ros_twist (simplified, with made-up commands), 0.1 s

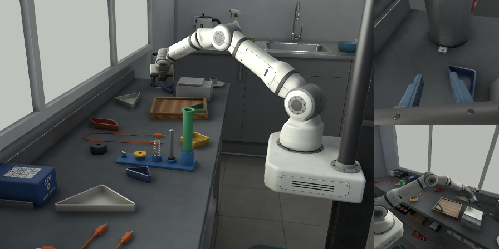R 752 -500 76, 35 -69 -64, -90 -44 -1, 44. Base. Camera 151 1356 546, 22 -91 -34, -97 -24 2

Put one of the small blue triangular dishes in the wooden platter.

twist: {linear: {x: -0.032, y: -0.016, z: -0.005}, angular: {x: 0.06, y: 0.02, z: -0.63}}
gripper: {position: 0.044}
cmd_vel: {linear: {x: 0.000, y: 0.000}, angular: {z: 0.00}}
